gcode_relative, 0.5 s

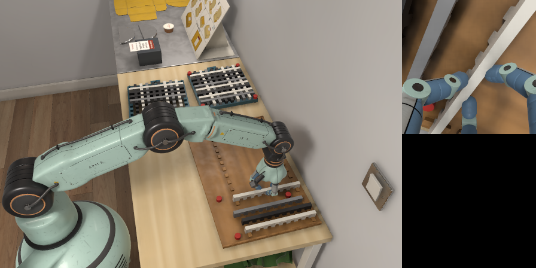R -496 -494 35, 0 -1 -100, 73 -69 0, 26, tips 0 -9 146, 23 14 146, -23 14 146. Base. Camera -702 254 1073, 37 -59 -72, -85 -53 0

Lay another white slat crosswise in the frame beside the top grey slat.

G91 G1 X20.1 Y-5.9 Z37.4 A0.0 B0.0 C0.0 S11.5
